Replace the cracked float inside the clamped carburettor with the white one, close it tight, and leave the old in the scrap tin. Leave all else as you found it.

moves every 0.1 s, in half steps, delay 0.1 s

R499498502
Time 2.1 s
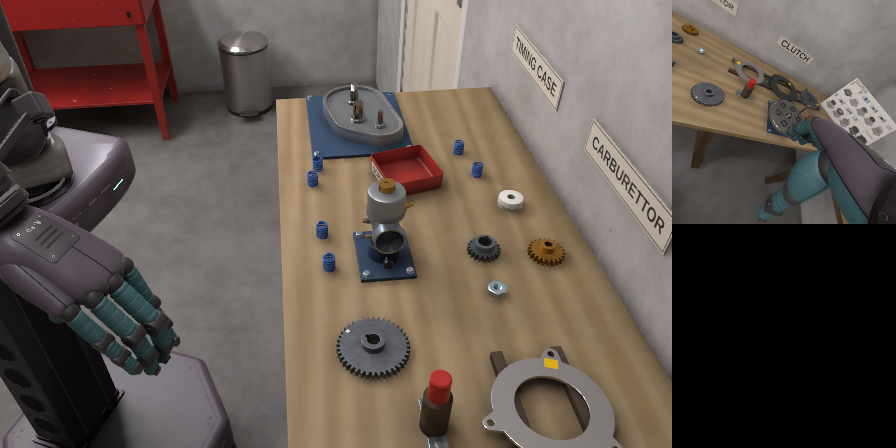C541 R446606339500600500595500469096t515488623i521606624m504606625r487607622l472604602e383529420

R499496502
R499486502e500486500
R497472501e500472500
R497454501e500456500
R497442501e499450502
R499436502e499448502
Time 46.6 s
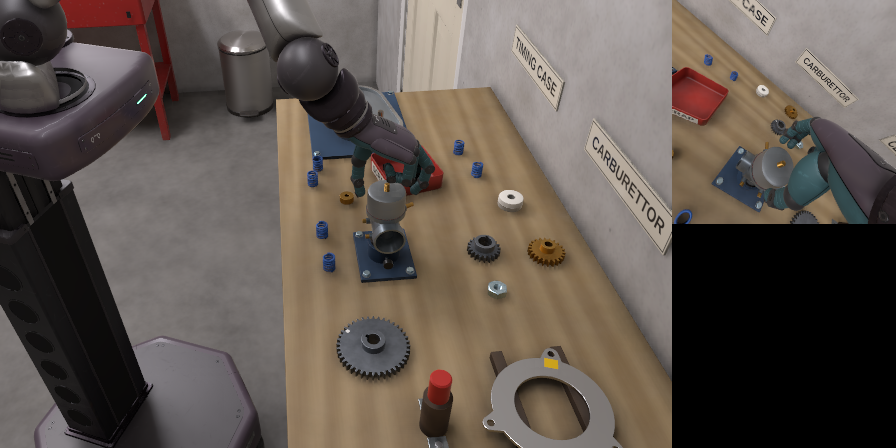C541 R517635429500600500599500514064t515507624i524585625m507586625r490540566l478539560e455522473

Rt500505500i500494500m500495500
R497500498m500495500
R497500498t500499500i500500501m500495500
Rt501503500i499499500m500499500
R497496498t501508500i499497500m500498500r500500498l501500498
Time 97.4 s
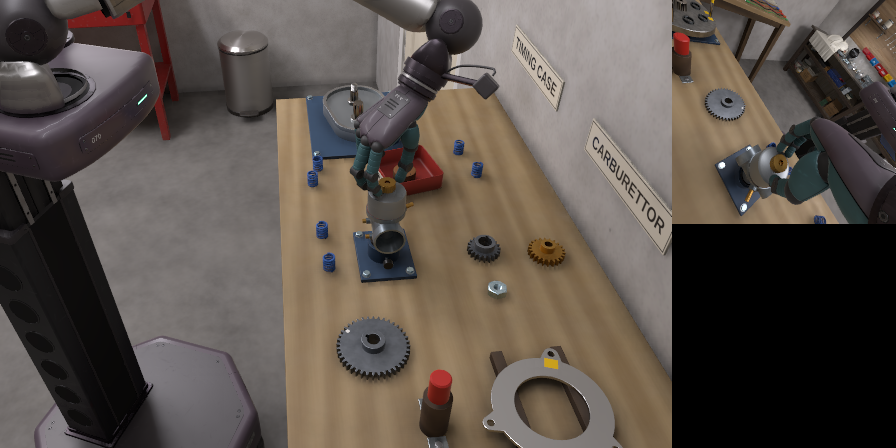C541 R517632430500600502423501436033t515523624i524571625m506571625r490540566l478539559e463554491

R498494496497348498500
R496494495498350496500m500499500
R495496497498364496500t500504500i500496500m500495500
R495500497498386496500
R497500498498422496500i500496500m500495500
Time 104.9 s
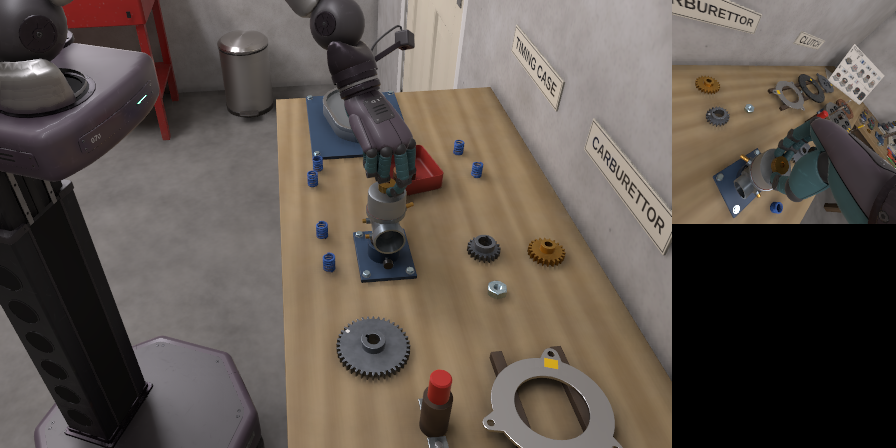C541 R518632430500600500555500417021t515526624i524561626m506564626r490540566l479539560e444532500

R496498499500526500500t502519495i499492496m500490496r500500497
R497498498500554500500i499491497l501500497
R498498499500592500500m499490496r500500497
R499498497500622500500r500500497l501501497
R498498496500640500500m499489496
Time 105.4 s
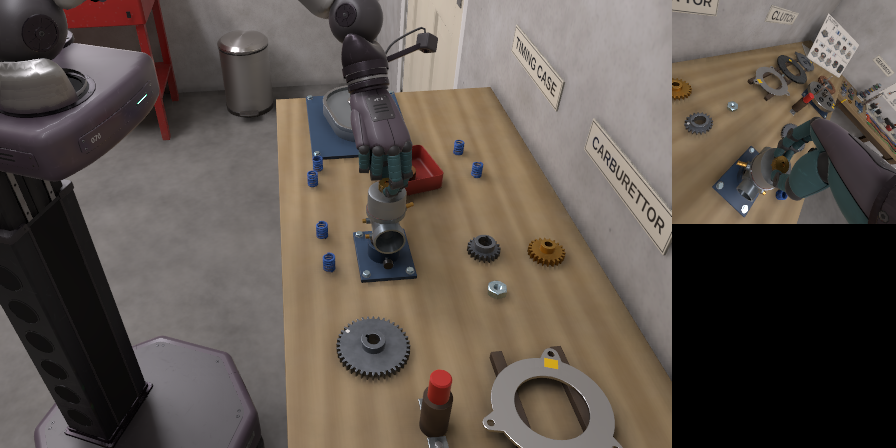C541 R518632430500600501522501402017t515530624i524560625m506564626r490540562l479539557e445544507

R495498497498648499500t502519494i498491497m500487495r500500497l500500498
R495498497500650500500t502521493i498490496m500486494r500500497l500500498
R495498497500650500500t503522493i497489496l500500498
R494498498502650501500r500501497l500501498
R494498498502650501500l500501498
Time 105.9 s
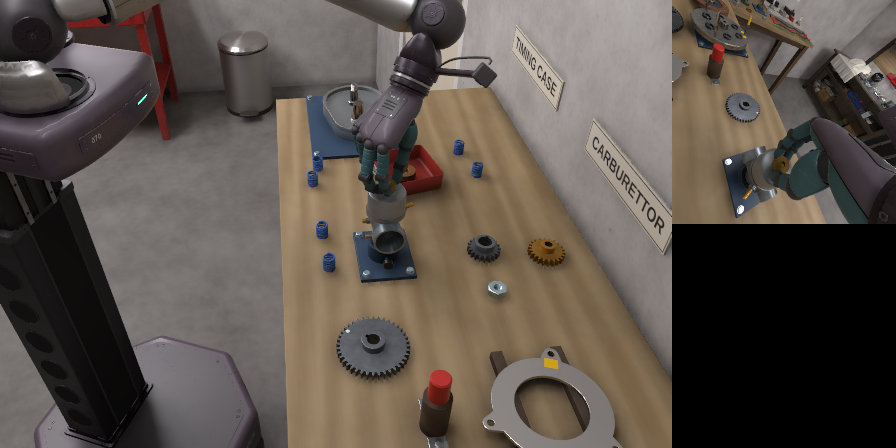C541 R518632429501600499417500445017t515530624i524560625m507564626r490540558l479540553e464565493

R494498498503650502500e564466358
R494498501504650501500t502522492r499501499l500501499e546430356
R494496501503650499500e529410361
R496496502503650499500e511416385
R496496502503650499500t502519494i499490497m499487495r500502499
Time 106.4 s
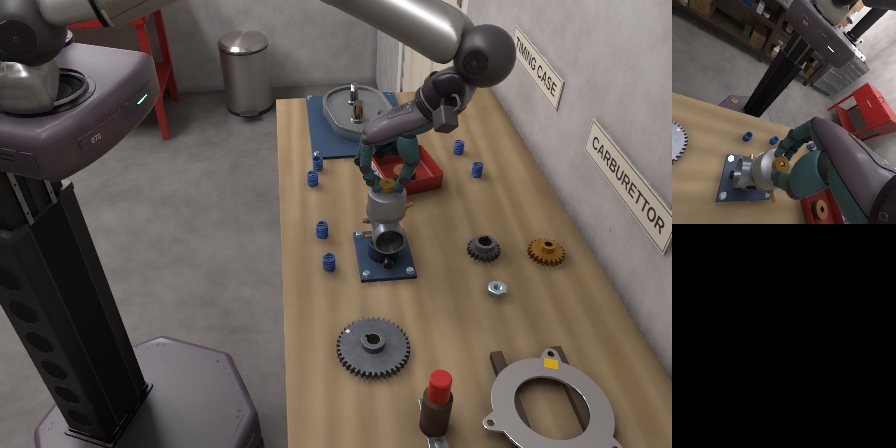C541 R517632429500600499409501541017t515530624i523560625m507563625r490542556l478541551e473556470

R498496503503650499500t501515496i499493498m499489496
R498496503500650500500t501517494i499491497m499488495
R498498503500650500500t501516495i498492497
R501498503500650500500t502519494i498492497
R501496503501650498500t504522493i498492497m499486494
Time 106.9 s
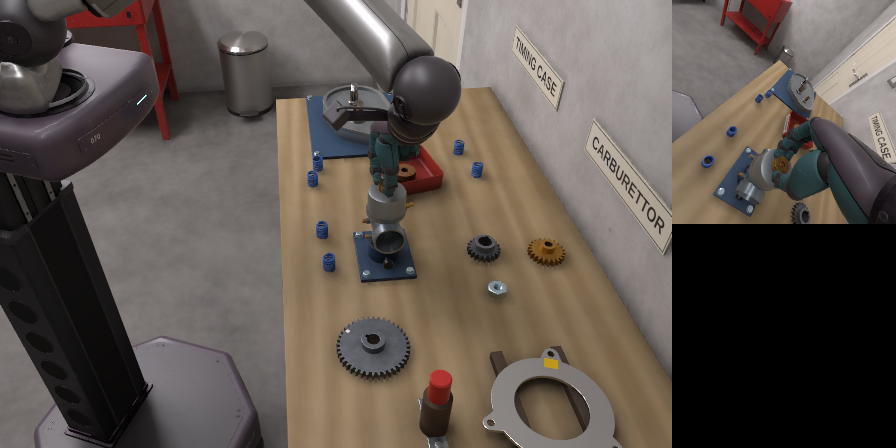C541 R516632430500600500496500600017t513529624i524559625m506563626r490543556l478542551e471542460

R503496502501650498500t506524492
R504496501499650497500t508524492
R500498500498650499500t510524492i498492497
R498498499498650499500t513524492e430462600
R496498502500648500500t515524492i497491497m500490496
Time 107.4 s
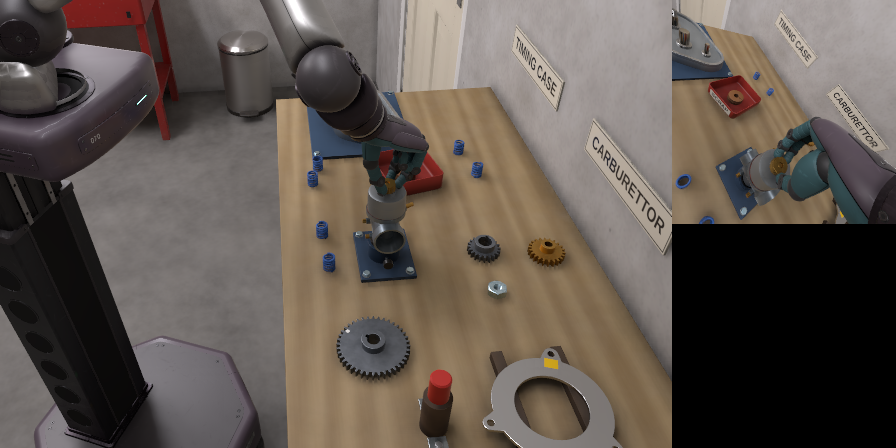C541 R518632430500600500588500548015t506530623i524559625m506560624r490543556l478542551e460529472

R494498501499642502500t518524492e428480596
R494496506499622502500t520523492i497489496m500492496
R495498504497596501500e455492554
R497498505497570498500t515517495i498490496m499491496
R500496507497542498500t503506499i499496499m500497499
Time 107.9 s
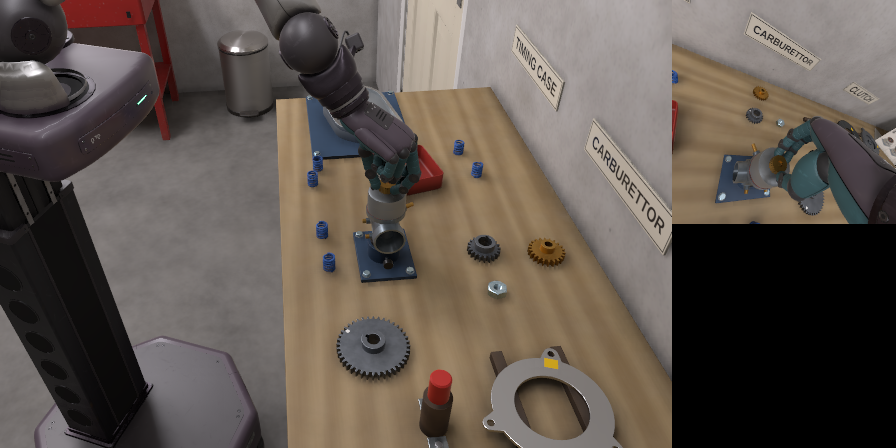C541 R517632429499600501591501459015t508531623i524561626m506561625r490543556l478542551e448524488

Rt497499500i500500499m500501500
Rt499497500i500502500m500502500
R498498503499502502500t500495500i500505500m500504500
Rt507489501i500512500m500510500r500498504l500499501
Rt509490501i500510500m500511499l501498505
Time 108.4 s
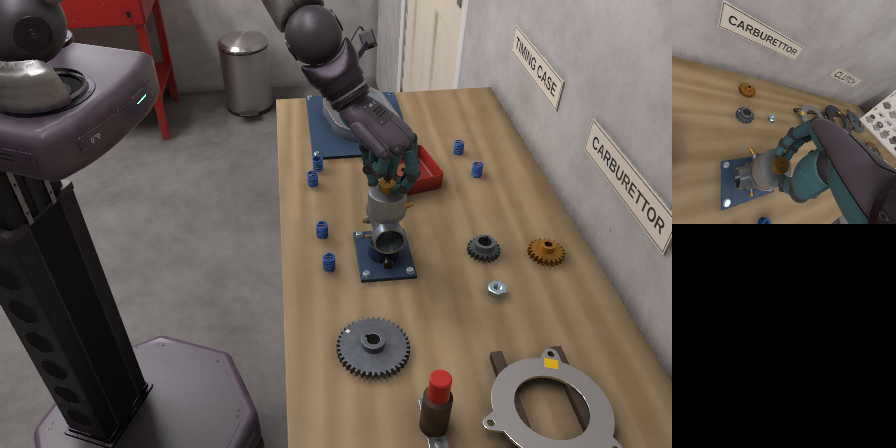C541 R517632430500600501585500447023t505527623i524565625m506566626r490543556l478542551e445523491

Rt508495501i500506500m500508499r500498507l500499504
R498498496t505500501m500502500r500500504l500499503
Rm500498500r500500502l500500502
Rr500500502
Rt501500500l501500502
Rr500500502
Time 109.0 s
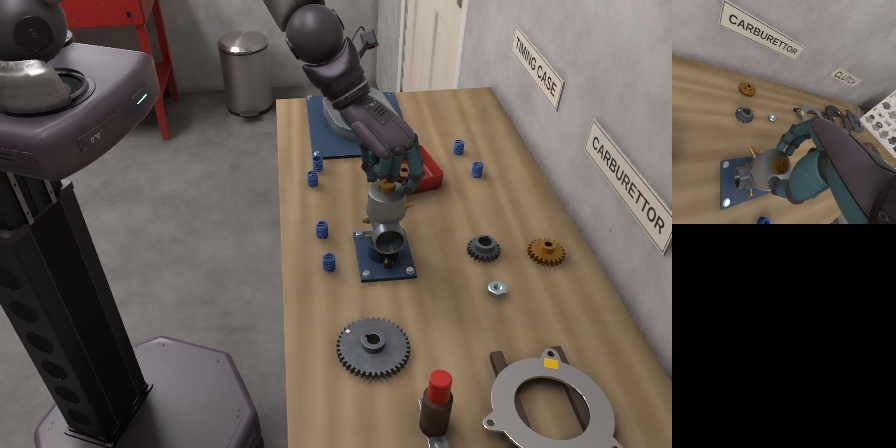C541 R517631430500600500585500447037t514521625i524573625m506573625r490541563l478540557e445524491

Rr500500502l500500502
Rl500500502
Rr500499501
Rr500499501
R497492498t500488500i500512500m500512500
R497478498t500479500i500521500m500521500
R496460499500498500500
R490444501500496500500m500511500
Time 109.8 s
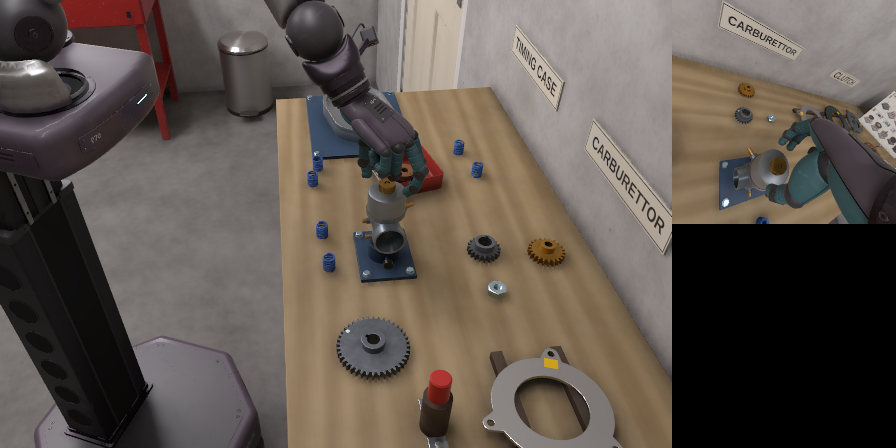C541 R517630430500600500585500447066t515507625i524588626m506588625r490540566l478540559e445523491

R475436502500488500500
R450436503500478500500
R427438505500466500500
R413442505500460500500
R409446508500458500500
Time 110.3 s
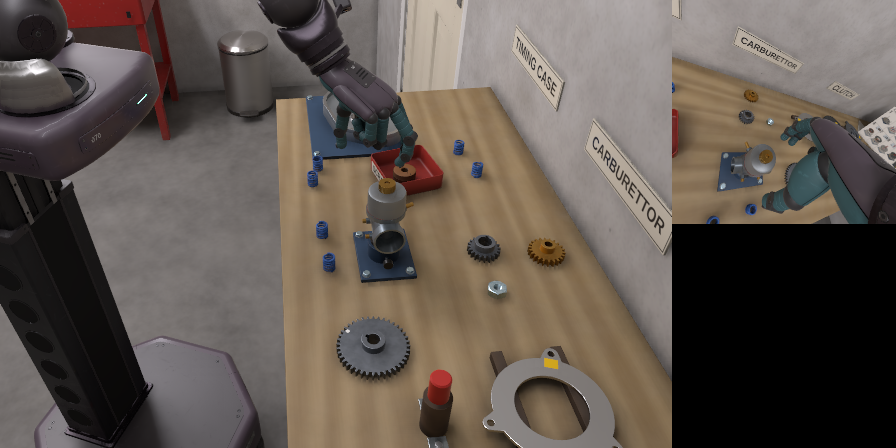C541 R507615431500600500593500463079t515500624i524594625m506594625r490540566l478540559e430507483

R414450508500458500500
R428458508500464500500
R446470503500474500500
R466482501502484501500
hold
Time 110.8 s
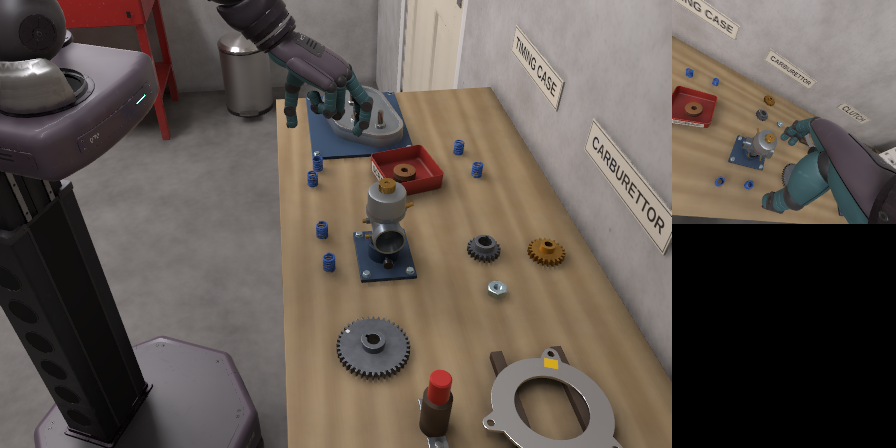C541 R494607433500600500599500485079t515500624i524594625m506594625r490540566l478540559e414495471

R493496500
hold
hold
hold
hold
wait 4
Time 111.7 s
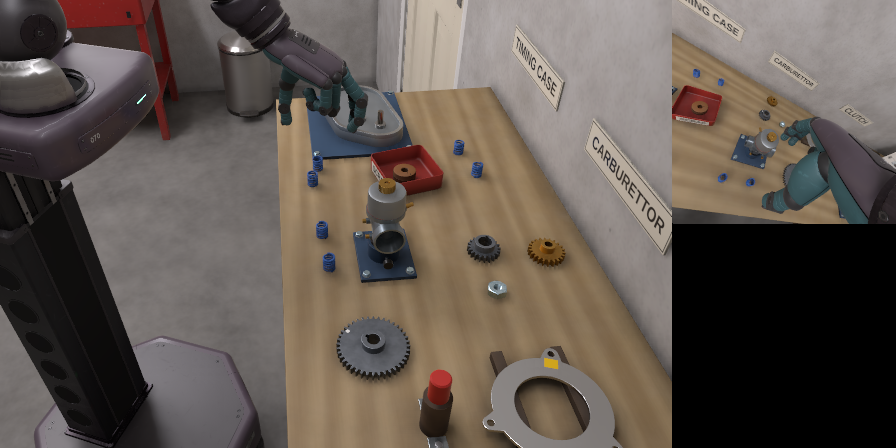C541 R492607433500600500599500487079t515500624i524594625m506594625r490540566l478540559e412494469

R497500498
hold
hold
hold
hold
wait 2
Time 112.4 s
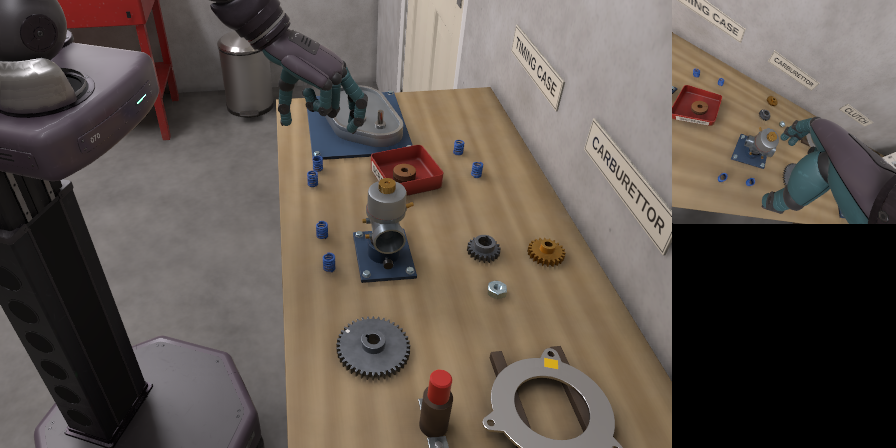C541 R492607433500600500599500487079t515500624i524594625m506594625r490540566l478540559e412494469

done
